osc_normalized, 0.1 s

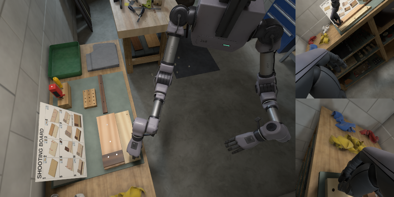R 668 -292 88, -1 0 -100, 100 -4 -1, 0, tips 15 41 125, 21 53 125, 5 55 126, -12 43 56, -28 40 51. L 488 249 161, 0 0 -100, -47 88 0, 88, tips 15 5 124, 25 -98 126, 5 -98 125, -15 -99 122, -38 -94 107. Base. Camera 856 -208 1109, -49 -10 -87, -24 97 2

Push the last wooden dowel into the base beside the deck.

[0.000, 0.000, -0.044, 0.000, 0.000, 0.000, 1.00, 0.000, 0.000, 0.000, 0.000, 0.000, 0.000, 0.000, 0.000, 0.000, 0.000, 0.000, 0.000, 0.000, 0.000, 0.000, 0.000, 0.000, 0.000, 0.000, 0.000, 0.000, -0.84, 0.000, 0.000, 0.000, 0.000, 0.000, 0.000, 0.000, 0.000, 0.000, 0.000, 0.000, 0.000, 0.000, 0.000, 0.000, 0.000, 0.000, 0.000]
